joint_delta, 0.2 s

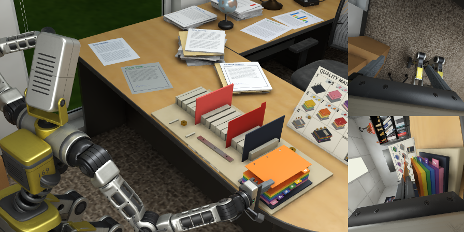R joints 8 41 52 79 80 -46 39, 455 -690 834, 97 -22 0, 0 1 -100, 1. L joints -3 115 29 117 -56 99 -143, 309 331 919, 0 0 -100, 0 -100 0, 110. Torso joints 182. Base. Camera -665 -1153 1972, 62 51 -59, 65 -76 2

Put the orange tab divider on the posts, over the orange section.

R499494501495504501487499 B500500500
